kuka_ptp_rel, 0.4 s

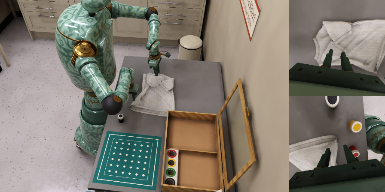R joints 76 54 -105 141 82 -88 36, 270 -173 83, 1 12 -99, -99 15 0, 42. L joints 83 24 -97 110 94 -96 106, 418 49 106, 15 -4 -99, -20 -98 1, 26. Torso joints 351. Base. Camera 498 -1273 1261, -9 69 -72, 99 11 -1

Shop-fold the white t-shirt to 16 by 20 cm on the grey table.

R: PTP_REL {A1 -0.73, A2 -1.35, A3 -0.40, A4 -0.65, A5 -0.84, A6 -0.64, A7 2.05}
L: PTP_REL {A1 -1.30, A2 3.79, A3 -2.51, A4 4.66, A5 -2.66, A6 0.16, A7 11.29}
